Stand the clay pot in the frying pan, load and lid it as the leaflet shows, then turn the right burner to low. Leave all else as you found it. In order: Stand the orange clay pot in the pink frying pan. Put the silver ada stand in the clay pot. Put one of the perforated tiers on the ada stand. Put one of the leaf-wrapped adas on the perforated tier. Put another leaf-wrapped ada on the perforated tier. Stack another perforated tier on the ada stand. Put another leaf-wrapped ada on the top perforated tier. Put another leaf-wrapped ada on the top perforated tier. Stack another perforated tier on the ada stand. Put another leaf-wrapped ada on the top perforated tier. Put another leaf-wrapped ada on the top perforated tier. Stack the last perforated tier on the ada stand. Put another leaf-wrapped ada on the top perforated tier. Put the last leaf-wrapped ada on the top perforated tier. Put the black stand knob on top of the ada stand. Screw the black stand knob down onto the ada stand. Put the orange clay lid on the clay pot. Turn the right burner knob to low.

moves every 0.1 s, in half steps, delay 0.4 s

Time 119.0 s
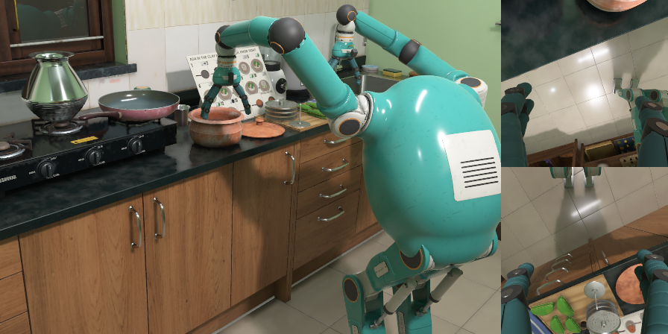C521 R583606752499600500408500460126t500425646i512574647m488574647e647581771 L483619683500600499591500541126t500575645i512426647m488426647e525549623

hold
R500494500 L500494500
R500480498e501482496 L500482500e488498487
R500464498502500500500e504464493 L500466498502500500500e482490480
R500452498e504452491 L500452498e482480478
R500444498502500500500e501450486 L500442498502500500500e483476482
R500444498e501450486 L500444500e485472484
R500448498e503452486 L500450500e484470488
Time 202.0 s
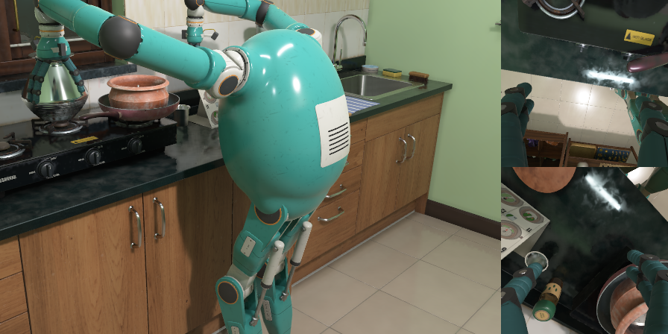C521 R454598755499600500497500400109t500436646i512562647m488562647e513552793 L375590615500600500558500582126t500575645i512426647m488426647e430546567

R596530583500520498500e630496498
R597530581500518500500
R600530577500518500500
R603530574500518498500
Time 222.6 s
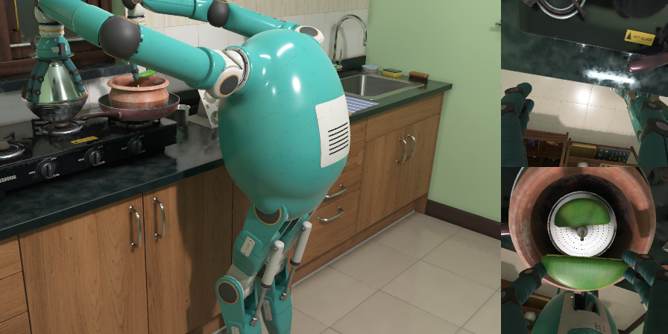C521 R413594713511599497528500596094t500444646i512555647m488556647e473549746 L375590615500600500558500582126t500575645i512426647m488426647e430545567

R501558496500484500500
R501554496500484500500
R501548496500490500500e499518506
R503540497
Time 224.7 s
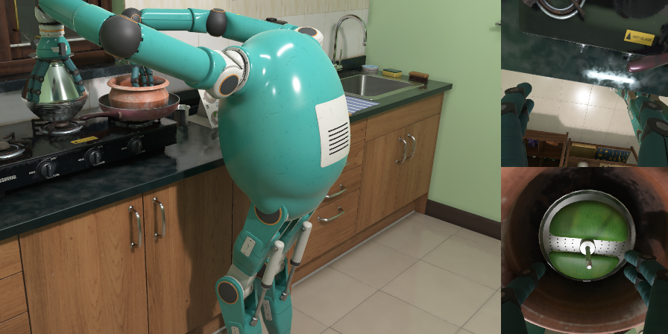C521 R411608712510599499515500599102t500440646i512559647m488560647e471556747 L375590615500600500558500582126t500575645i512426647m488426647e430545567

hold
hold
Ri500501499
R505500503t500505500i500498499m500497500
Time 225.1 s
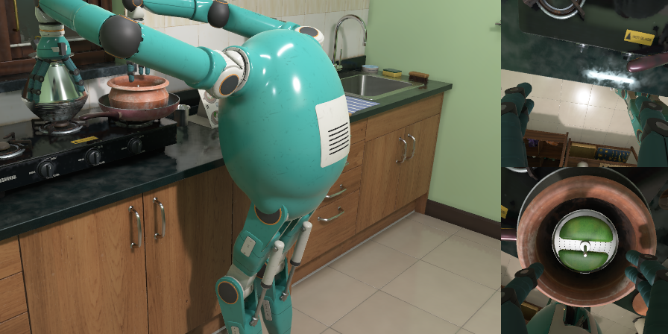C521 R408595714501600499516500599105t500438646i512560647m488561647e473549747 L375590615500600500558500582126t500575645i512426647m488426647e430545567

R524500520t500513500i500489500m500489500e518490539
R548500543t500512500i500488500m500489500 Le498504500
R571500567500500500500t500509500i500488500m500489500
R585498578t500504500i500488496m500489497
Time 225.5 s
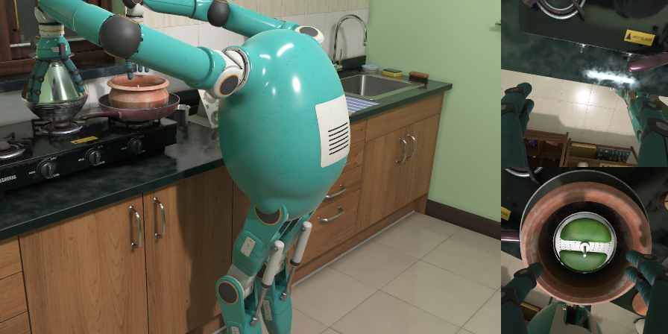C521 R407594714500600499516501599106t500438646i512560647m488561647e473548747 L375590615500600500558500582126t500575645i512426647m488426647e430545567

R592502584500500500500t500503500i500488491m500489493
R594502586t500505500i500487486m500488488
R596508587t500507495i500488487m500488486
R596516585t500509492i500489492m500489490
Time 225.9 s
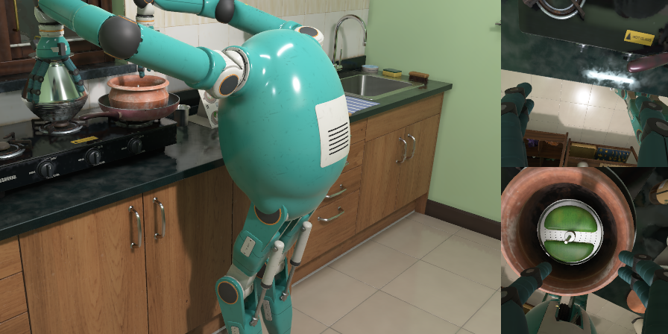C521 R417593722500600500516500599083t500449646i512549647m488550647e480546761 L375590615500600500558500582126t500575645i512426647m488426647e430545567

R592526584t500509489i500490497m500489495e599512569
R591534581t500512487i500494499m500490498e604514560
R591540581t500510491i500494500m500495500e608518550
R589542581t500508495m500496500
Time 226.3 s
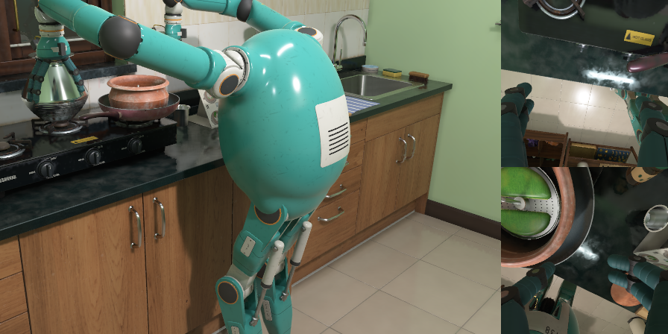C521 R437594741499600500516500599062t500455645i512533634m488535636e498548782 L375590615500600500558500582126t500575645i512426647m488426647e430545567

R589542581t500505499
R589544579t500505500
R589542579t500505500
R589542579t500504500
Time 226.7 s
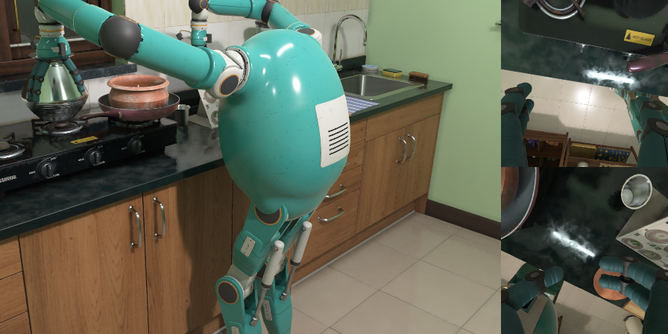C521 R457601758499600500516500599038t500469631i512524631m488523631e521551796 L375590615500600500558500582126t500575645i512426647m488426647e430545567

R589542579
R589542579
R589542579
R591542579
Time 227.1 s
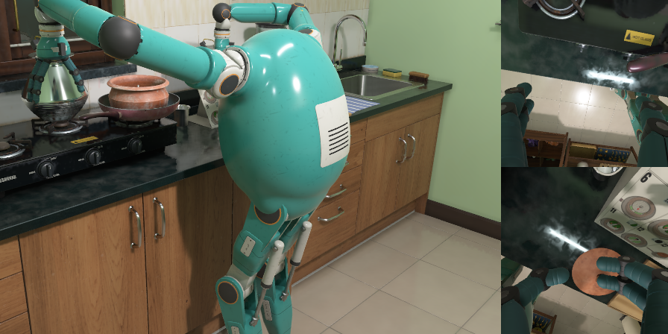C521 R476611776499600500516500599030t500475630i512521631m488522631e547555801 L375590615500600500558500582126t500575645i512426647m488426647e430546567

R591542577
R590542577
R590542577
R590542577
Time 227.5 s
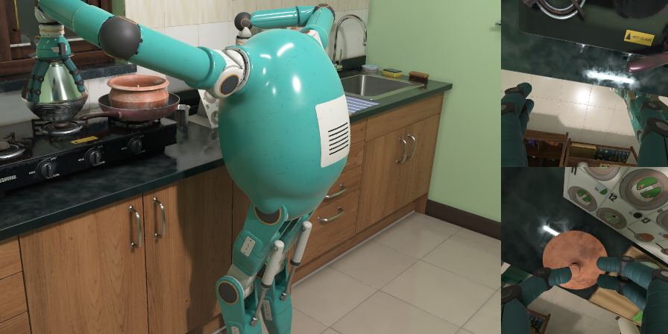C521 R496620793499600500516500599028t500477630i512521631m488522631e570554797 L375590615500600500558500582126t500575645i512426647m488426647e430546567

R586540574
R579538569
R560534552
R540526533
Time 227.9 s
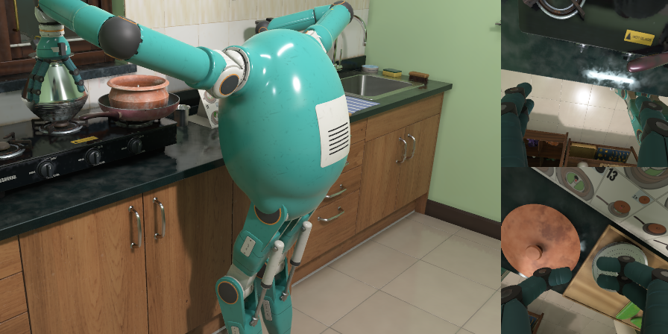C521 R516629810500600500516500599028t500477630i512521631m488522631e585550790 L375590615500600500558500582126t500575645i512426647m488426647e430546567

R519514514500500500500
R505504505
hold
hold
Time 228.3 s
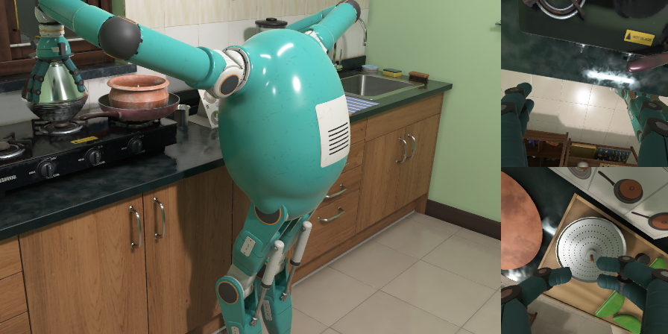C521 R532637824500600500516500599028t500477630i512521631m488522631e589548787 L375590615500600500558500582126t500575645i512426647m488426647e430546567

R498528500506500499500
R496554499511500498500
R497560497509500498500
R498554500509500498500
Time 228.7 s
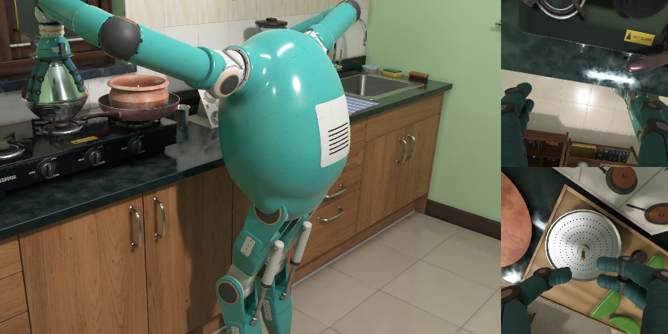C521 R535639826500600500516500599028t500477630i512521631m488522631e589549787 L375590615500600500558500582126t500575645i512426647m488426647e430546567

R498546500
R498536500
R500520500
hold
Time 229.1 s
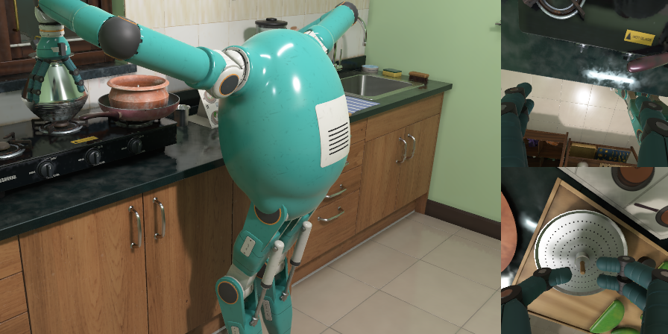C521 R534649826501600506516494599028t500477630i512521631m488522631e588551789 L375590615500600500558500582126t500575645i512426647m488426647e430546567

hold
Rt500503500i500495500m500496500
Rt500504500m500495500
Rt500504500i500495500m500495500
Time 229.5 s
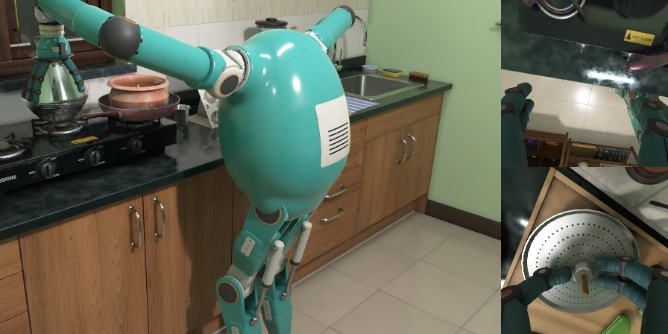C521 R534656826501600508516492598028t500477630i512521631m488522631e585554791 L375590615500600500558500582126t500575645i512426647m488426647e430546567

Rt500504500i500494500m500495500
Rt500498500i500495500m500495500
Ri500494500m500495500
Ri500494500m500495500
Ri500494500m500500499
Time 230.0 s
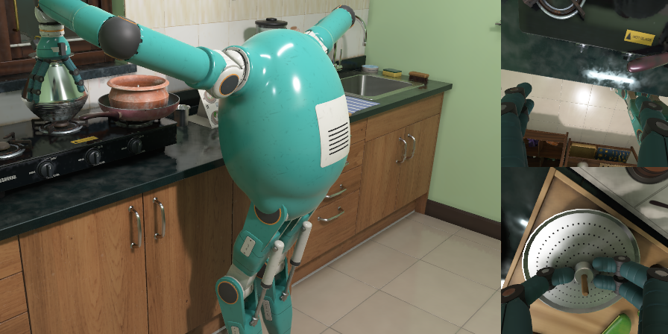C521 R534656826501600508516492598020t500480630i512517631m488517631e586554791 L375590615500600500558500582126t500575645i512426647m488426647e430546567

Ri500494500
Rt500508497i500496497m500495497
Rt500515493i500492493m500489495
R500502498t500518490i500488490m500486493
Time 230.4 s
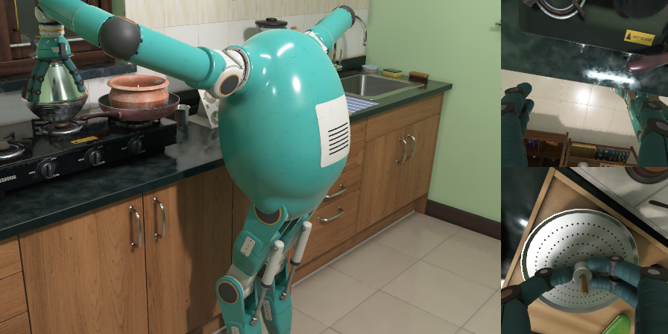C521 R534656826501600508516492598016t500478630i512510631m488512631e586554791 L375590615500600500558500582126t500575645i512426647m488426647e430546567

Rt500513493i500490493m500489495
Rt500512494m500489495
hold
Rt500513493i500489493m500488494
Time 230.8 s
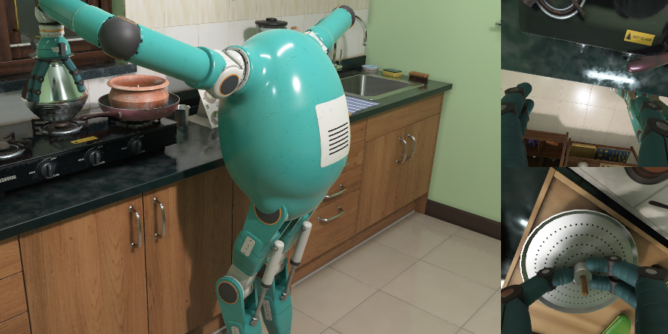C521 R534656826501600508516492598013t500481629i512509631m488513630e586554791 L375590615500600500558500582126t500575645i512426647m488426647e430546567

R500498500t500516491i500487491m500486492
R500492500t500516490i500486491m500485492
R500474500t500515491i500487491m500486492
R500448500t500511493i500490493m500489494
R497426497t500511494
R492414492
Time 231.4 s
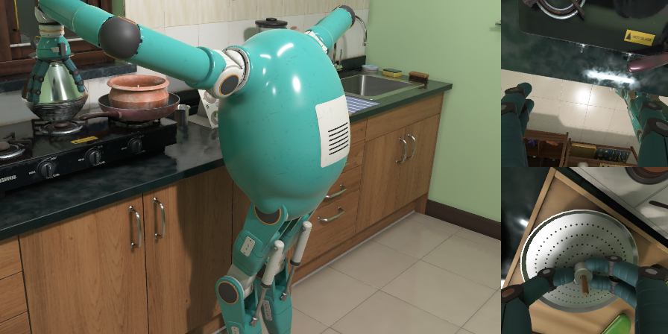C521 R534656826501600508516492598013t500481629i512510631m488513630e586554791 L375590615500600500558500582126t500575645i512426647m488426647e430546567

R473418476t500512493m500488493
R443434453498500500500t500514492i500488492m500487492
R420450433494500501500t500515491i500487491m500485491
R412458423t500516491i500486491
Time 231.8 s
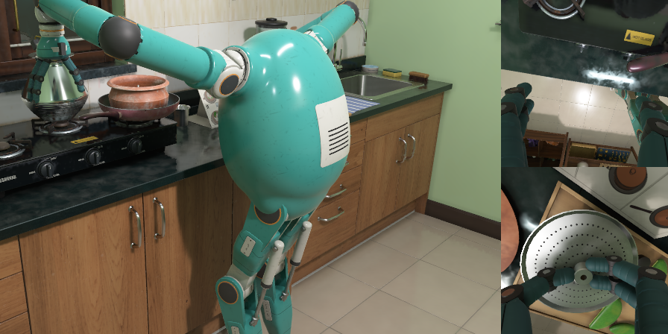C521 R534643826501600508516492598013t500481629i512510631m488513630e588550788 L375590615500600500558500582126t500575645i512426647m488426647e430546567

R411460421496500501500
R409460421494500501500
R409460423
R409460423494500501500e422524538
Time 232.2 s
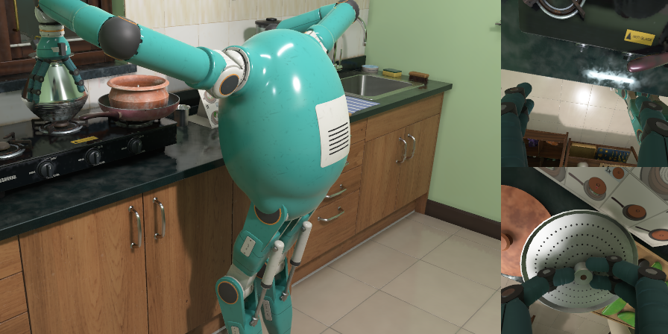C521 R521630815501600505516494599013t500481629i512509631m488513630e588548787 L375590615500600500558500582126t500575645i512426647m488426647e430546567

R409460421e411520534
R411460421e399518529
R411460421498500500500e391514521
R411462421
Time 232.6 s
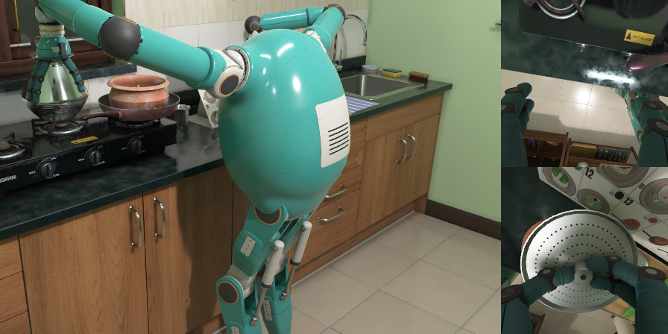C521 R501621797500600502516498599013t500481629i512509631m488513630e577554795 L375590615500600500558500582126t500575645i512426647m488426647e430546567

R409458421
R409462419
R411460419
R411460421
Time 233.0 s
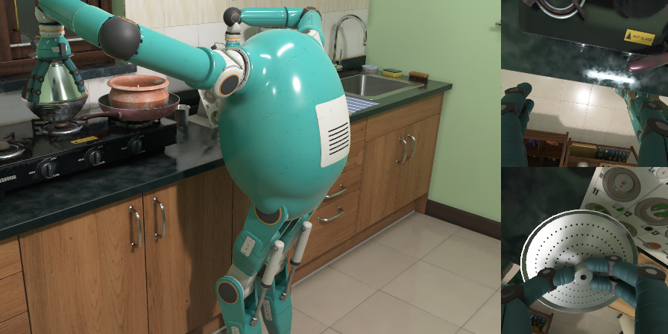C521 R482613780500600500516500599013t500481629i512509631m488513630e556558801 L375590615500600500558500582126t500575645i512426647m488426647e430546567

R411462421
R411462419
R409466419502500500500e395474438
R408474416i500488492m500484490e399474429
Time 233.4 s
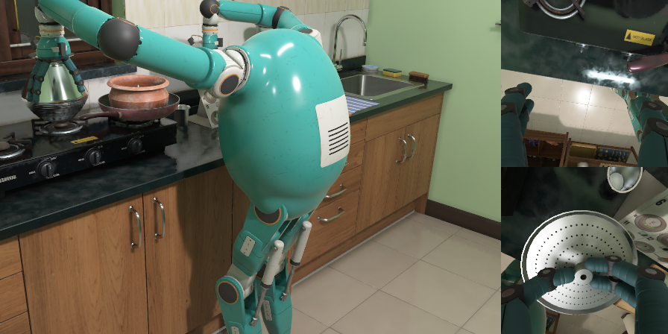C521 R462604763501600500516500599013t500481629i512509631m488513631e529558799 L375590615500600499558500582126t500575645i512426647m488426647e429547567

R408484416504500501500
R406494416506500501500
R406498416506500501500
R406500416506500501500
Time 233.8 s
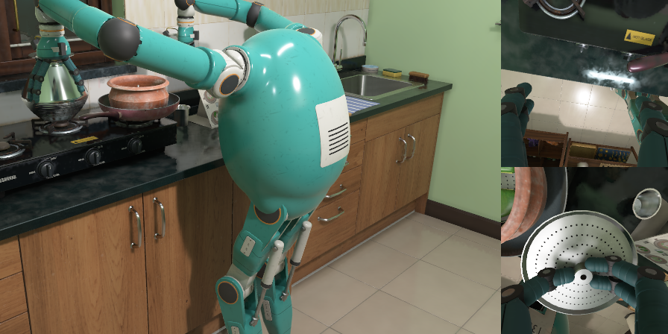C521 R442596745501600501516499599013t500481629i512509631m488513631e504554788 L375590615500600499558500582126t500575645i512426647m488426647e429546567

R414502424506500501500
R428508435506500501500
R450518456
R472532477
